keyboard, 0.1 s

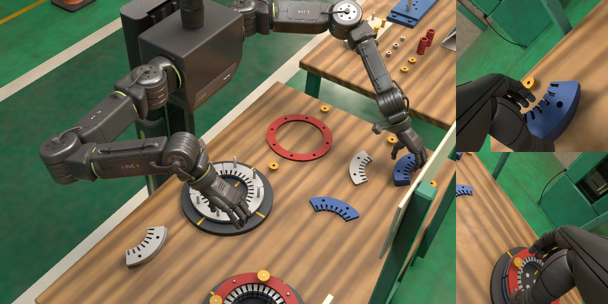R -7 935 700, 0 100 0, 94 0 -35, 58, tips 13 4 105, 17 75 105, 4 75 106, -11 75 102, -23 77 91. L 524 1132 1033, 0 100 0, -77 0 63, 58, tips 12 -4 105, 18 -74 106, 3 -74 106, -10 -76 102, -23 -76 91. Base. Camera 1172, -1 72 69, 100 1 0

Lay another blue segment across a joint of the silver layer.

R> x1 L> f1
